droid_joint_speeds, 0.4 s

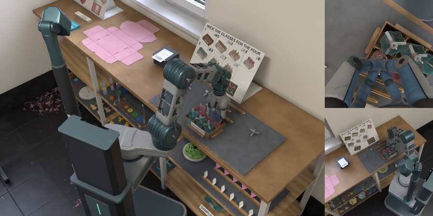R joints 73 -51 11 117 0 52 -74, 419 -285 93, 0 0 -100, 61 79 0, 8, tips 0 -13 157, 13 0 156, 0 14 158, -14 0 157. Torso joints 541. Base. Camera -783 -666 1385, 62 35 -70, 46 -89 -4

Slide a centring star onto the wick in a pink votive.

[0.00, 0.00, 0.03, 0.01, 0.00, -0.04, 0.00, 0.95, 0.000, -0.028, 0.012, 0.036, 0.000, 0.017, 0.000, 0.041, 0.020, -0.038, 0.000, 0.019, 0.000, 0.000, 0.000, 0.000]
